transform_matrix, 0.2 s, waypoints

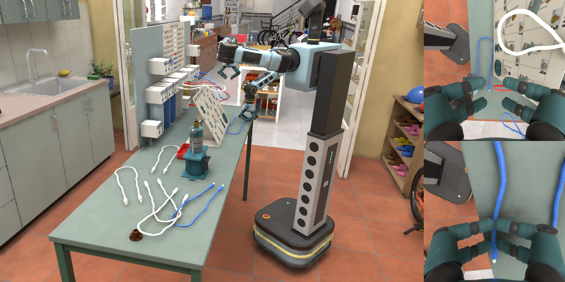R 417 61 -2, -1 1 -100, 89 46 0, 0, tips 19 -7 107, 19 7 107, -19 10 107, -19 -11 107. L 430 245 300, -4 4 -100, 79 62 -1, 22, tips 18 19 109, 19 -19 109, -19 -19 109, -19 19 109. Base. Camera -905 1585 722, 68 -62 -40, -66 -75 3
right matrix: -0.464 0.886 -0.005 0.417 0.886 0.464 0.009 0.061 0.010 0.000 -1.000 -0.002; gripper: 0.000; thumb: 0.019 -0.007 0.107; index: 0.019 0.007 0.107; middle: -0.019 0.010 0.107; ring: -0.019 -0.011 0.107
left matrix: -0.616 0.787 -0.036 0.430 0.786 0.617 0.036 0.245 0.051 -0.006 -0.999 0.300; gripper: 0.022; thumb: 0.018 0.019 0.109; index: 0.019 -0.019 0.109; middle: -0.019 -0.019 0.109; ring: -0.019 0.019 0.109
base: 0.000 0.000 0.000

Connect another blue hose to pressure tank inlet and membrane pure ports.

right matrix: -0.463 0.886 -0.007 0.383 0.886 0.464 0.009 0.047 0.011 -0.002 -1.000 0.019; thumb: 0.019 0.004 0.097; index: 0.019 -0.010 0.090; middle: -0.019 -0.007 0.092; ring: -0.019 0.007 0.091
left matrix: -0.616 0.787 -0.035 0.442 0.786 0.617 0.037 0.221 0.051 -0.005 -0.999 0.285; index: 0.019 -0.020 0.109; ring: -0.019 0.020 0.109
